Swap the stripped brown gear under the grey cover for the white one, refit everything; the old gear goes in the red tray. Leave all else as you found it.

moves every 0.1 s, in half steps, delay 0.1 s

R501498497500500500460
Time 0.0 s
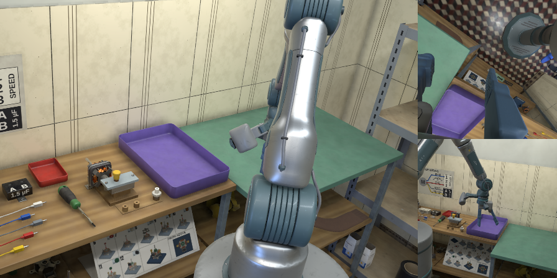C529 R574688547500600500443500418090e565551487

R492498498500494500460
R476498500500484500460
R450500500500466500462
R423504501501448497500
R399506501501432497500
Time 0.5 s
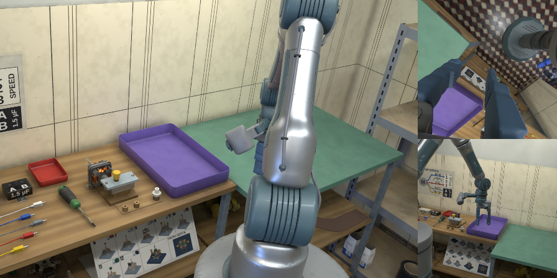C529 R567689548500600500458500409050e563551487

R383506503499422498500
R377506503498416499500
R376508502498414498500
R374510502498416498500
R373508503500418500500
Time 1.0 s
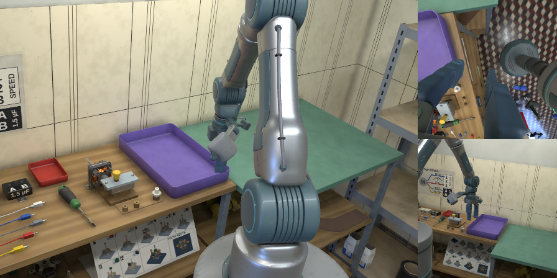C529 R536691549504600500528499404046e548553490

R373508504498418499500
R376508504498418499500
R373508504498420499500
R373508505499422499500
R374508505499422498500
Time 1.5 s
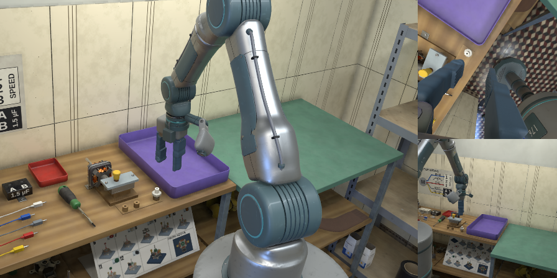C529 R503694551505600502585496447046e530559492

R375508504499424498500
R374508505499426498500
R374508503499426496500
R375508504497428496500
R376508505498430498500
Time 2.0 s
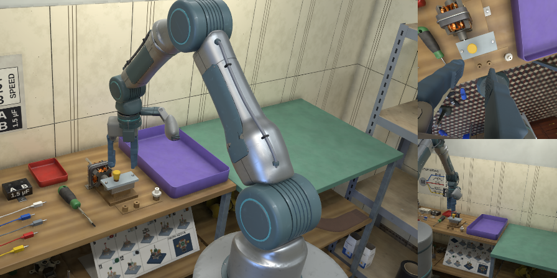C529 R470696552508600504599492513046e512569493

R385516505498436498500
R399526502498446498500
R417540501500458500500
R436552502500470500500
R452556502500478500500
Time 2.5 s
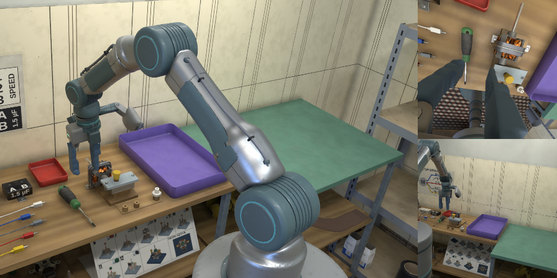C529 R444704553508599506581490558046e496584494

R462554501502486501500
R472544499502490501500
R481530500502494501500
R491516499501496503500
hold
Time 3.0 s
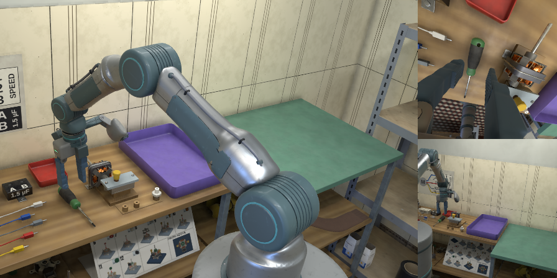C529 R435715554508599507574489567046e489597496

R502498497500500500500
R501496498
hold
hold
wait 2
R502494497
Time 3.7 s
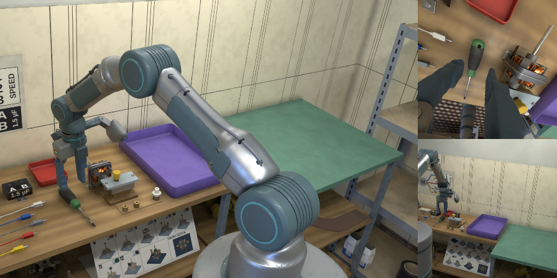C529 R435716554508599507573490567046e488598496

hold
R502496497
hold
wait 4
R497510498
R491524496500502500500
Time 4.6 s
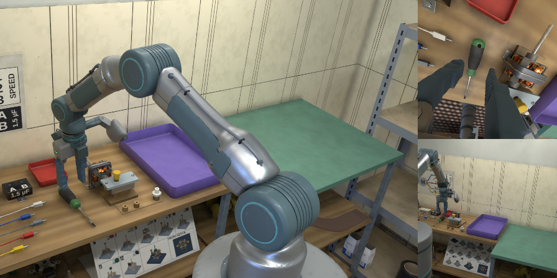C529 R435716554508599507573490567046e488598496

R487540493
R486546495502504501500
R493546495
R497538498
R499532497
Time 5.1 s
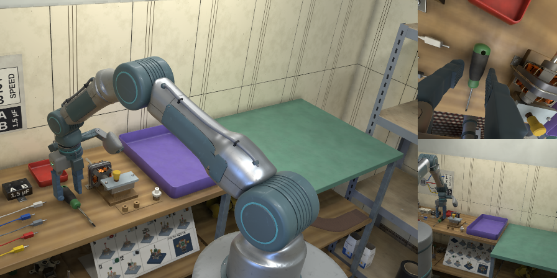C529 R432727553508599507575489565046e485606497

R499528494
R497516493
R496506495
R498500496
hold
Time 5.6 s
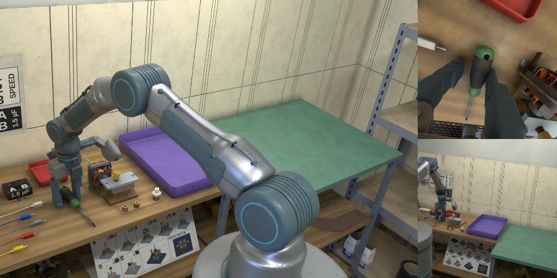C529 R431732552508599507575489565046e484610498

hold
R501498498500500500460
R501498498500500500460
R501498498500500500460
hold
R501498498500500500467
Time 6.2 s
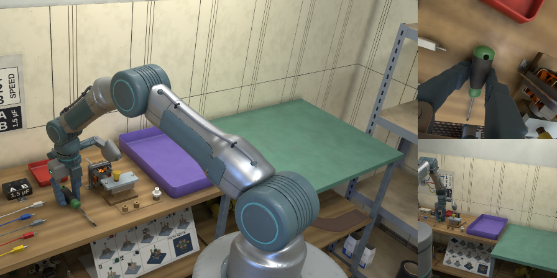C529 R431732552508599507575490565033e484611498

hold
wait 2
R501490498
R502480497500504500500
R503466492501516503500
R507456486502534504500
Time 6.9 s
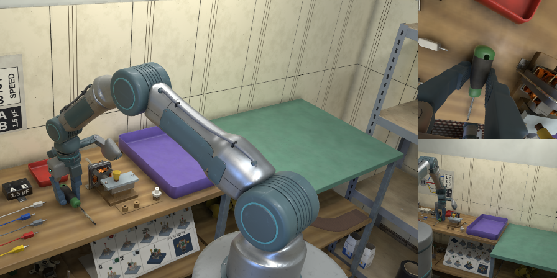C529 R431730552508599507576490564032e484610497

R509452478501562506500
R511458467501584507500
R512472464501598509500
R515484462500602508500
R514492461498604508500
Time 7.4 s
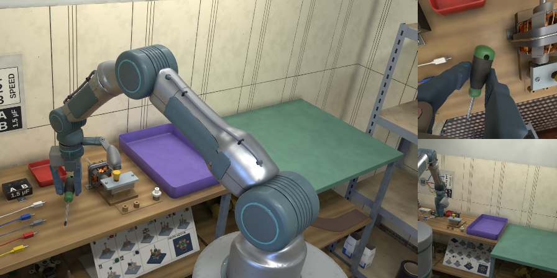C529 R434721545504600505600495503032e487598494

R514494460497606508500
R514496461496606507500
R514496462496606504500
R516496461494606505500
R515496462493606505500
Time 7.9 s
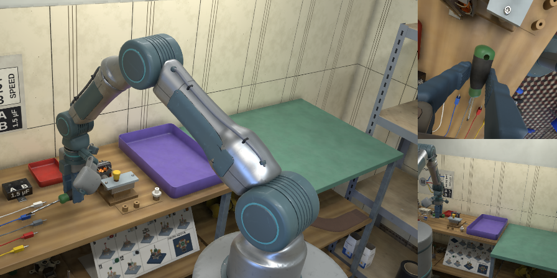C529 R437721536500600500560499420032e489591492

R516498463493606503500
R513502462491606501500
R513510462490602501500
R513520463490598501500
R512530468492584500500
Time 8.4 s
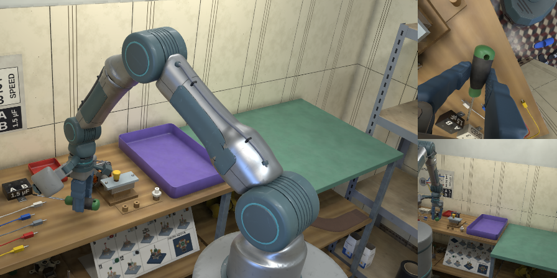C529 R440723527496600494472493404032e491586490

R510534475493564499500
R507532485497538500500
R505526493499518499500
R501516496500506500500
R503510497
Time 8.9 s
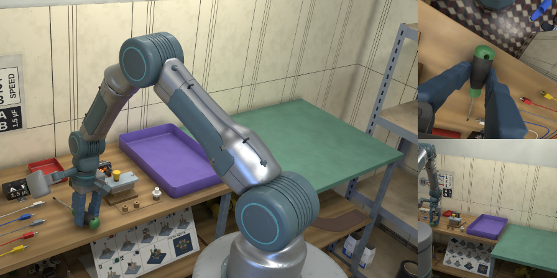C529 R442731522494599492435489425032e489590491

hold
R501498499
hold
hold
hold
R501496499500500500513
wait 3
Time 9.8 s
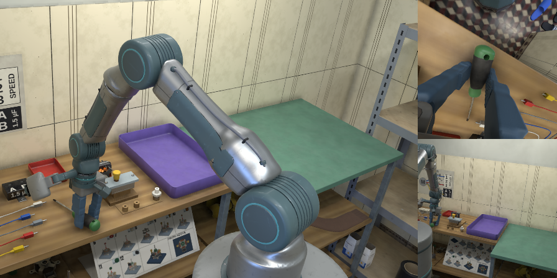C529 R442732522493599492435489425032e489591492

hold
hold
R501498499
hold
hold
hold
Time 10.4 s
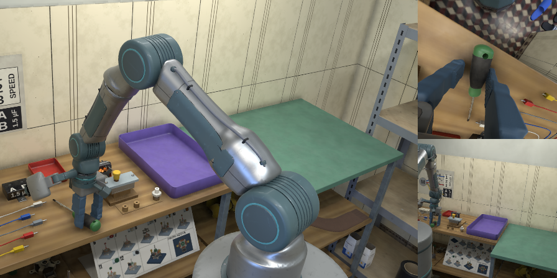C529 R442732522493599492435489425046e489591492

R499494499512500505500
R497490497523500510500
R496484496538502524500
R497482500548502536500
R499480501549500547500
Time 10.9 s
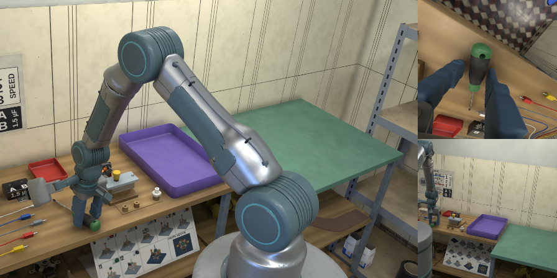C529 R441730522482598511435496424046e489586488

R494482500545498554500
R494486500541494558500
R496488501541494558500
R497490505543496558500
R496494505540500562500
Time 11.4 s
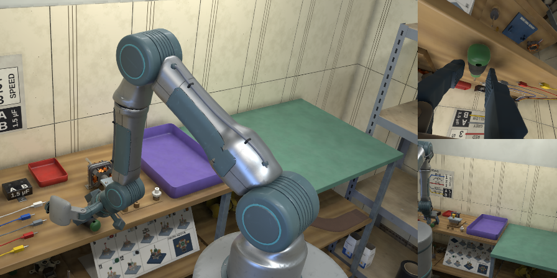C529 R440727522440568542440496420046e488587488

R498500505550504556500
R500502504548504553500
R504502507543506548500
R507502507536506541500
R508504507523504525500
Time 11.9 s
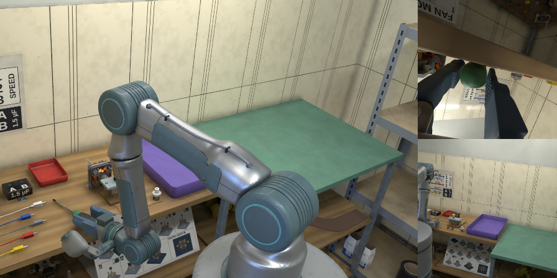C529 R439727523422517560439499421046e478620494

R508504507511502512460
R505500504504500505460
R504498502501500502460
R501498502500500500460
hold
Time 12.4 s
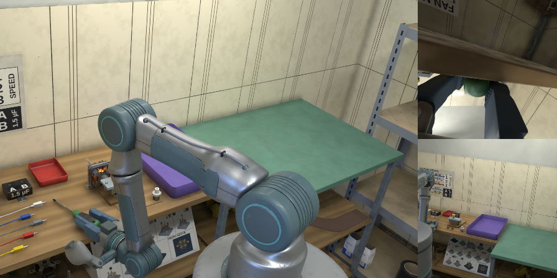C529 R440728524421505561439500421032e478632495

hold
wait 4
R502490499
R502480499497502500500
R502458503489502499500
R503438508476504498500
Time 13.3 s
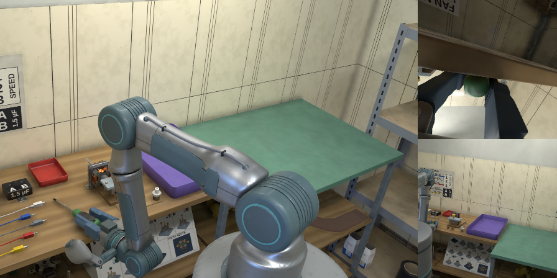C529 R440726525422506562438499421032e478630495

R506418518456508498500
R509408523438514499500
R513402527427522499500
R517402529420532502500
R520402534416542504500
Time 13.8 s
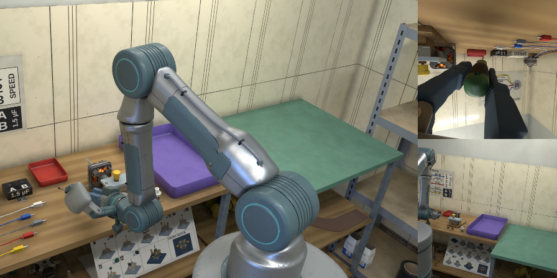C529 R442707529428534560431468435032e488591491

R520402536412550507500
R522410536415558508500
R521420535420564509500
R522432536426572508500
R522438538428578506500
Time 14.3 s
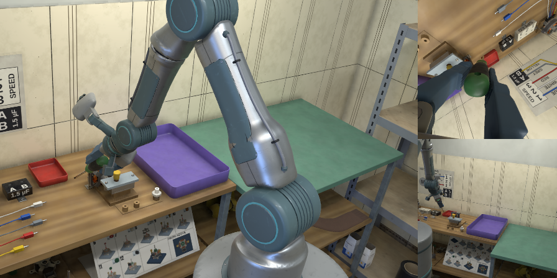C529 R447684538449572548422439509032e514555475

R523448536431584503500
R524458537437588500500
R528470539445592495500
R527480538449598491500
R526490537453600488500
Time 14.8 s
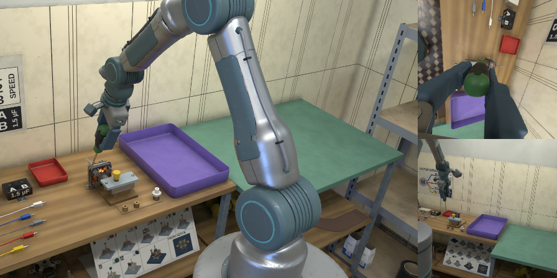C529 R452672549476594525463467587032e519554476

R523500537458598485500
R519508529468584483500
R516522517479560486500
R508528506489534491500
R504526500
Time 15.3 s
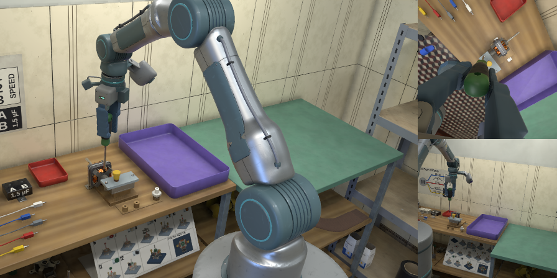C529 R457673558498600502535499594032e512566490

R501518497500504500500
hold
hold
hold
hold
hold
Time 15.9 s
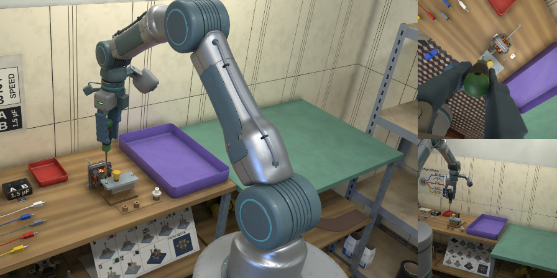C529 R457677558500600500541500591032e511569492

R500498496
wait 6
R504502498
R504508500
R504510500
R503508497
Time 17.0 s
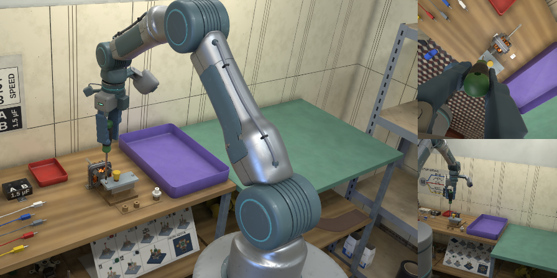C529 R458679558500600500541500591032e511569492

R502506495
R499506498500492500500
R493504503500450500500
R488502507498404501500
R483502505500380500500
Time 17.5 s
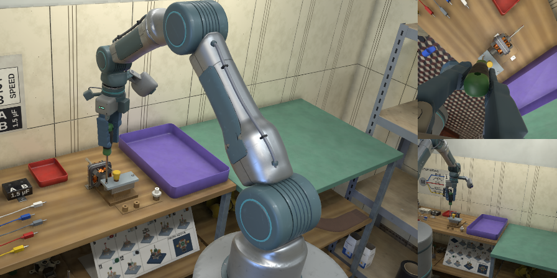C529 R458681559500600500528500596032e510571493

R482502501500376502500
R481502493500374502500
R482502491499382502500
R490500490502424501500
R497500494500470503500
